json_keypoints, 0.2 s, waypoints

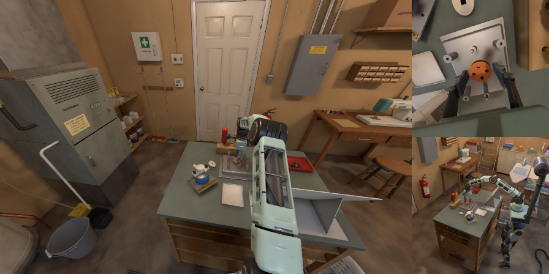R 661 -169 87, 0 0 -100, 97 -26 0, 70. Base. Camera 8 125 740, 82 -10 -56, -12 -99 0
{"arm": {"points": [661.5, -169.0, 207.3, 618.0, -157.7, 87.4, 704.5, -181.0, 87.3]}, "base": [0.0, 0.0, 0.000]}

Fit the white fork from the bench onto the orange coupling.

{"arm": {"points": [661.6, -169.0, 207.7, 615.9, -157.1, 87.8, 706.9, -181.6, 87.7]}, "base": [0.0, 0.1, 0.000]}
